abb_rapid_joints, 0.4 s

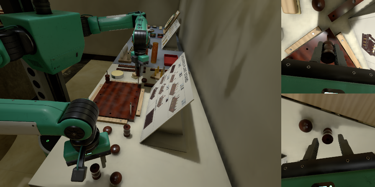R joints 90 58 -92 82 -90 88 -108, 646 -447 67, 0 0 -100, -74 -67 0, 49. L joints 99 33 -98 103 96 -86 130, 565 112 111, 1 0 -100, 87 -49 1, 27. Torso joints 532. Base. Camera 844 -610 514, -28 76 -58, 93 37 5
T_ROB_R: MoveAbsJ [89.7,58.2,-91.8,82.3,-90.1,87.9,-107.9], vmax, fine, tool0;
T_ROB_R: g_MoveTo 49.2;
T_ROB_L: MoveAbsJ [99.5,33.0,-97.7,103.4,96.3,-85.6,130.3], vmax, fine, tool0;
T_ROB_L: g_MoveTo 27.3;
Set_torso [531.8];
Set_base [0.0,0.0,0.0];

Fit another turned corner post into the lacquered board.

T_ROB_R: MoveAbsJ [86.2,57.8,-92.5,81.9,-91.4,84.0,-107.8], vmax, fine, tool0;
T_ROB_L: MoveAbsJ [95.8,32.7,-100.8,103.5,92.3,-81.4,130.8], vmax, fine, tool0;
T_ROB_L: g_MoveTo 0.8;
Set_base [-0.1,0.0,0.0];
